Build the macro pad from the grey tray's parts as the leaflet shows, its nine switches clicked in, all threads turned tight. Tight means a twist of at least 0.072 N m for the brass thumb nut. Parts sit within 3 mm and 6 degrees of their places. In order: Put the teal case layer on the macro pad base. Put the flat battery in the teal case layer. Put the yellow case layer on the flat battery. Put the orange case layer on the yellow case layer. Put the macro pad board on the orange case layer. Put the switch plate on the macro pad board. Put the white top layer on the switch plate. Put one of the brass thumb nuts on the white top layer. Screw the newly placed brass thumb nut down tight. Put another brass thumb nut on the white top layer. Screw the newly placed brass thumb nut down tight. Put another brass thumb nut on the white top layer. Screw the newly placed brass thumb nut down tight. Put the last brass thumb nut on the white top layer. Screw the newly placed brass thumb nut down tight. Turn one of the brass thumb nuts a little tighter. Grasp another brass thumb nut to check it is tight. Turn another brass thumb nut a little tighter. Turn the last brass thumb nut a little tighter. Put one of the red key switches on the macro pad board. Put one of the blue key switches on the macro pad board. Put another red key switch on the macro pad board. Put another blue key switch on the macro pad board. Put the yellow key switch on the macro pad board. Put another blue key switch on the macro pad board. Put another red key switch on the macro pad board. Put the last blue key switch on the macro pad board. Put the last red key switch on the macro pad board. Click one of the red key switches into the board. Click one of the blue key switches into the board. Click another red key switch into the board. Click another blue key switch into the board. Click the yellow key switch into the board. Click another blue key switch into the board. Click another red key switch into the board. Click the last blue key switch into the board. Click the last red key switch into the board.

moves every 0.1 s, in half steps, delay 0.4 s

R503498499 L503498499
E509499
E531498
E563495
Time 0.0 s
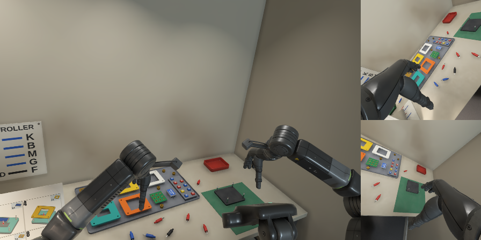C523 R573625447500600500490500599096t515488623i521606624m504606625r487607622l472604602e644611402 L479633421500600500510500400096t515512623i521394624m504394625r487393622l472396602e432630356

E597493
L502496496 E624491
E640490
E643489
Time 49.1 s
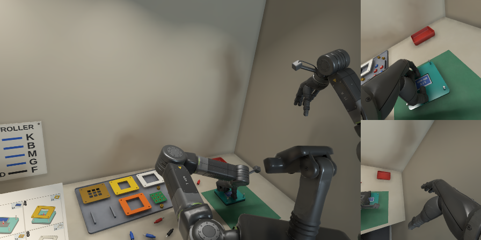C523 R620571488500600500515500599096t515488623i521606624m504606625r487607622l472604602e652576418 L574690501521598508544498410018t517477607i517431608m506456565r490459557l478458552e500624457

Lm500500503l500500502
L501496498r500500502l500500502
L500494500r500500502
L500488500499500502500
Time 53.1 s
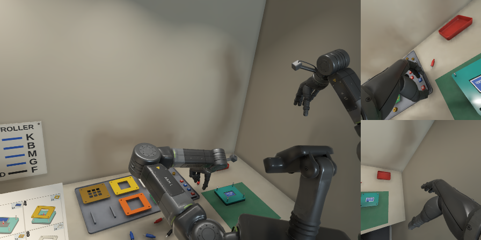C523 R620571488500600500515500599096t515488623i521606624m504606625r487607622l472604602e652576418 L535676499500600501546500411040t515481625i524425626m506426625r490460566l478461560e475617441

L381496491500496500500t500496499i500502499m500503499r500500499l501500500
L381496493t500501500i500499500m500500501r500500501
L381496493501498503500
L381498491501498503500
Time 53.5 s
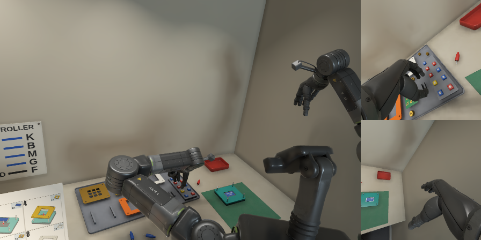C523 R620571488500600500515500599096t515488623i521606624m504606625r487607622l472604602e652576418 L510677497500600501547501412035t515478624i524429625m506428625r490460566l478461559e460622425

L381498491
L385500492502498501500
L396510491
L414520492
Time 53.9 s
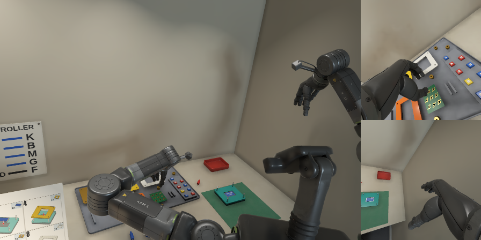C523 R620571488500600500515500599096t515488623i521606624m504606625r487607622l472604602e652576418 L487676496500600501548501412032t515477624i523430625m506429626r490460566l479461559e451630410

L441524494499498502500
L466522496
L488512498
hold
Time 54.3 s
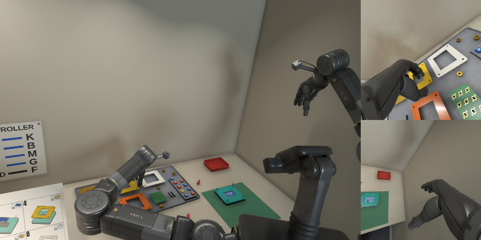C523 R620571488500600500515500599096t515488623i521606624m504606625r487607622l472604602e652576418 L464678495499600502549502413033t515477624i523429625m506429626r490460566l479461559e447636398

hold
hold
hold
hold
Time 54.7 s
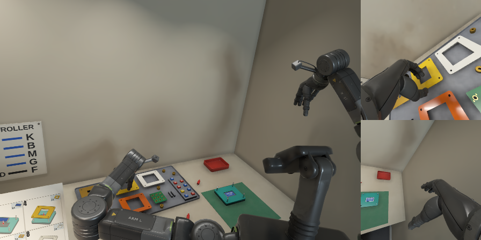C523 R620571488500600500515500599096t515488623i521606624m504606625r487607622l472604602e652577418 L455682494499600502550502413033t515477624i523429625m506429626r490460566l479461559e446637395

L503496497
hold
hold
L503496499
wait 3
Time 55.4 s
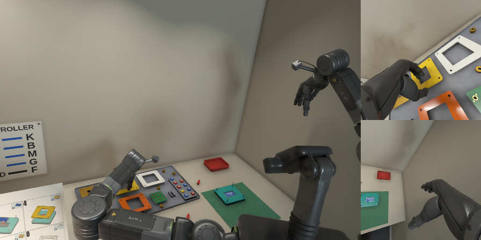C523 R620571488500600500515500599096t515488623i521606624m504606625r487607622l472604602e652577418 L455682494499600502550502413033t515477624i523429625m506429626r490460566l479461559e446637395

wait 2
L501504496502500501500
L501514496
L501526496
L501528496
L503522497
L503514497
hold
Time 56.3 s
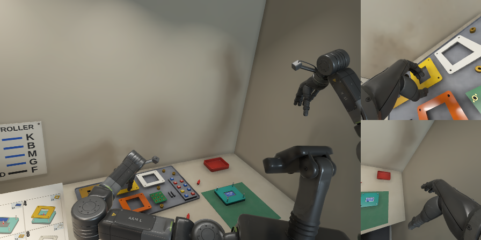C523 R620571488500600500515500599096t515488623i521606624m504606625r487607622l472604602e652577418 L455684494498600502550503413033t515477624i523429625m506429626r490460566l479461559e446637395

hold
L501496498
hold
hold
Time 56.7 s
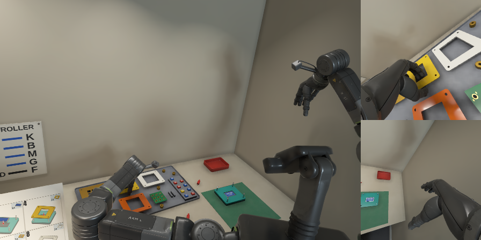C523 R620571488500600500515500599096t515488623i521606624m504606625r487607622l472604602e652577418 L455689494498600502550503413033t515477624i523429625m506429626r490460566l479461559e446638394

hold
Lt500498500i500501500m500504499
Lt500496500i500503500m500506499
hold
Lt500496500i500503500m500505500
Lt500497500i500503500m500504500
Lt500497500i500503500m500504500
Lt500501500i500503500m500499500
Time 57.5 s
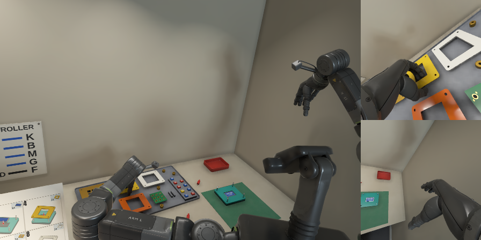C523 R620571488500600500515500599096t515488623i521606624m504606625r487607622l472604602e652577418 L455689494498600502550503413030t515476624i523430625m506432625r490460566l479461559e446638394

Li500503500
Li500504500
hold
Lt500497500i500499500m500501500
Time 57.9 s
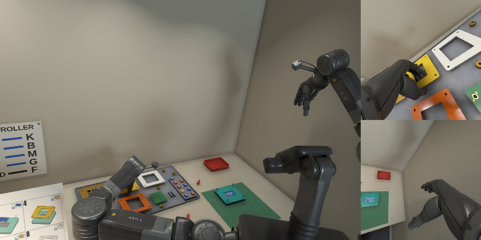C523 R620571488500600500515500599096t515488623i521606624m504606625r487607622l472604602e652577418 L455689494498600502550503413023t515473624i523434625m506436625r490460566l479461559e446638394

Lt501491498i500501499m500504498r500500498l500500499
Lt501486497i499503499m500506498r500500497l500500497
Li499506498
Li499507498m500506498r500500497l501500497
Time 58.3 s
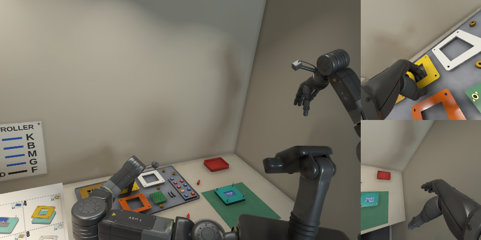C523 R620571488500600500515500599096t515488623i521606624m504606625r487607622l472604602e652577418 L455689494498600502550503413024t515475624i524438625m506435625r490460566l479461559e446638394

Lr500500497
Ll501499498
Lr500500497l500500498
hold
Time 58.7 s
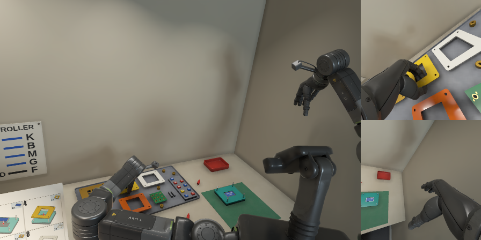C523 R620571488500600500515500599096t515488623i521606624m504606625r487607622l472604602e652577418 L455689494498600502550503413020t515471624i523436625m506436625r490460563l479461556e446638394

Lr500499497l500500498
hold
L501492498
L501486498r500499498l500499499
L503478499
L507470498
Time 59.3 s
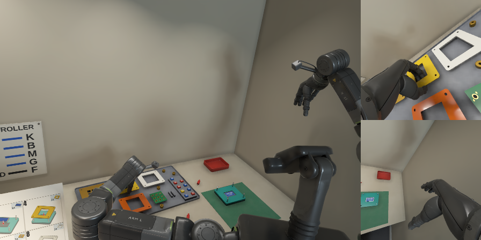C523 R620571488500600500515500599096t515488623i521606624m504606625r487607622l472604602e652577418 L455689494498600502550503413020t515471624i523437625m506437625r490460559l479461553e446638394

L511460497r499499499l500499499
L526454498
L549448498
L574454498
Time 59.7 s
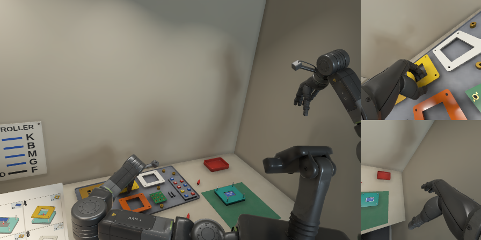C523 R620571488500600500515500599096t515488623i521606624m504606625r487607622l472604602e652577418 L455687494498600502550503414020t515471624i523437625m506437625r490459557l478459552e446638394

L595468498500502500500
L607482498
L614492496500502500500
L614496496500502500500
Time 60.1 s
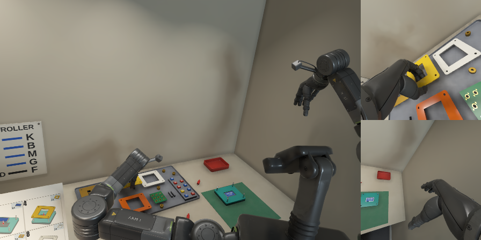C523 R620571488500600500515500599096t515488623i521606624m504606625r487607622l472604602e652577418 L460679494498600503550503413020t515471624i523437625m506437625r490458556l478458551e447637396

L616498496e524472566
L618496497501502498500e533466571
L618496497500504500500
L618498497
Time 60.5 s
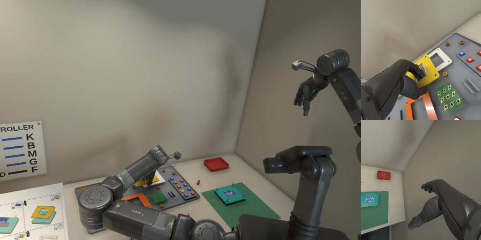C523 R620571488500600500515500599096t515488623i521606624m504606625r487607622l472604602e652577418 L480675493498600503549503413020t515471624i523437625m506437625r490458556l478458551e449633404

L616498496
L616496496501502498500e560472577
L616496496e572474579
L616496496500502500500e579472577
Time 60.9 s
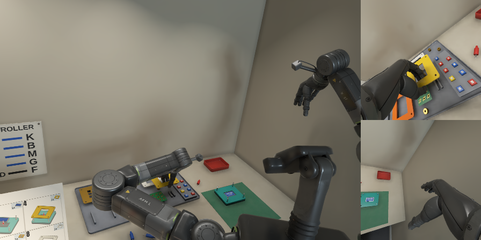C523 R620571488500600500515500599096t515488623i521606624m504606625r487607622l472604602e652576418 L503675493499600503548503412020t515471624i523437625m506437625r490458556l478458551e455628418

L616498496500502500500
L616496496500504500500
L614496496
L614498496e600488556
